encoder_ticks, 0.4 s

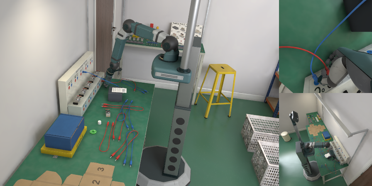R joints 19 74 92 -12 -135, 589 -220 832, 56 -64 -53, -5 61 -79, 13, tips 17 27 106, 17 67 107, 6 43 74. Torso joints 830. Base. Camera -49 1718 1824, 15 -87 -47, -97 -21 8
2265,2887,3099,1909,509,13,17,27,106,17,67,107,6,43,74,830,0,0,2048

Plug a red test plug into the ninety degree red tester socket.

2257,2846,3161,1888,511,9,17,29,106,17,65,107,6,43,74,830,0,0,2048
